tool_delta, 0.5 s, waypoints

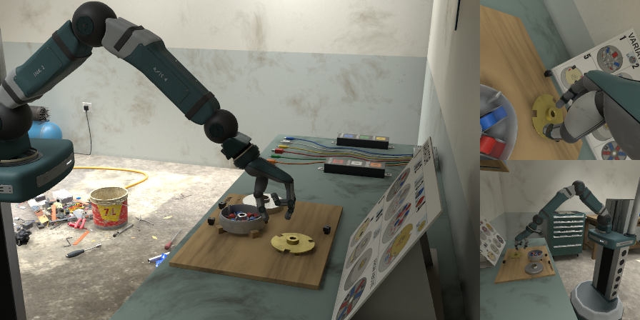R 86 484 1105, 6 97 -22, 100 -6 2, 21, tips 15 22 124, 15 71 126, 6 43 74. Base. Camera 1382, 0 31 95, 100 0 0

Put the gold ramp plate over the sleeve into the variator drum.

R489514507504510514499t499500500i500500500m500500501 B500500500
